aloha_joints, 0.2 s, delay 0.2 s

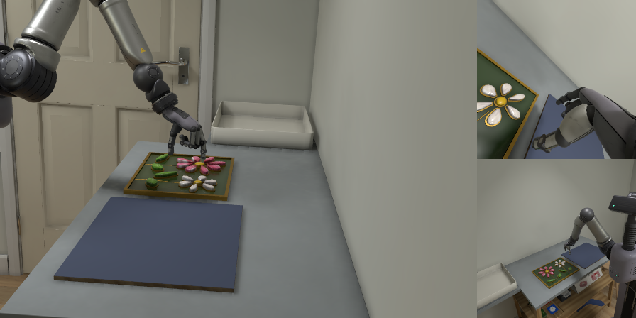R joints 151 4 -58 136 -22 8 56, 255 -473 121, 1 0 -100, 15 -99 0, 48, tips 12 -2 104, 12 80 105, 5 37 62, -8 33 55. Torso joints 741. Base. Camera -894 -1115 520, 87 38 -30, 42 -91 5
[2.644, 0.062, -1.006, 2.368, -0.383, 0.144, 0.980, 0.59, 0.012, -0.002, 0.104, 0.012, 0.080, 0.105, 0.005, 0.037, 0.062, -0.008, 0.033, 0.055, 0.741, 0.000, 0.000, 0.000]

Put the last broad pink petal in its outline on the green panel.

[2.763, 0.142, -1.258, 2.369, -0.435, 0.087, 0.916, 0.59, 0.012, -0.002, 0.104, 0.012, 0.080, 0.105, 0.005, 0.037, 0.062, -0.008, 0.034, 0.055, 0.741, 0.000, 0.000, 0.000]
